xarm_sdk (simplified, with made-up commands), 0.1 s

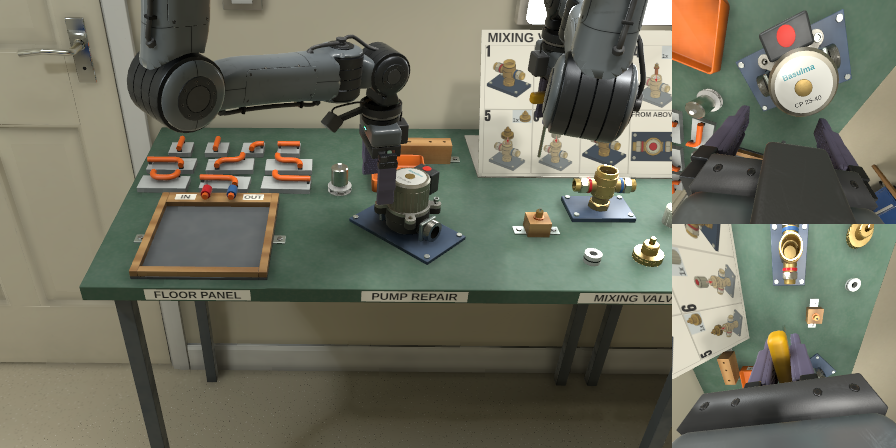R 320 -280 198, 0 0 -100, -99 -17 0, 21. L 237 24 105, 0 0 -100, -98 -21 0, 94. Base. Camera -767 89 701, 83 1 -56, 1 -100 0
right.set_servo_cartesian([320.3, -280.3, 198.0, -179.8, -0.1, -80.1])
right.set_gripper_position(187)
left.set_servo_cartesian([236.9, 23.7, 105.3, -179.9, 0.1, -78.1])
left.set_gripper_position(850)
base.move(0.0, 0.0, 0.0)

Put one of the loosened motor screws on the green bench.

right.set_servo_cartesian([320.3, -280.3, 198.2, -179.8, -0.1, -80.1])
right.set_gripper_position(134)
left.set_servo_cartesian([237.7, 24.2, 86.3, -179.9, 0.0, -78.1])
left.set_gripper_position(488)
